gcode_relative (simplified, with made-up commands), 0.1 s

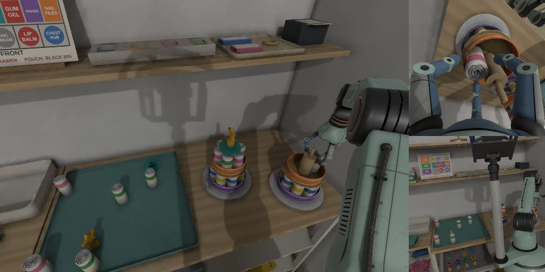R 390 -448 195, 0 8 -100, 10 99 8, 71, tips 0 -44 146, 38 22 146, -38 22 146. Base. Camera 52 178 729, 72 -29 -63, -37 -93 0

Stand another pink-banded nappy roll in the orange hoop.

G91 G1 X0.0 Y0.0 Z2.9 A0.0 B0.0 C0.0 S72.4
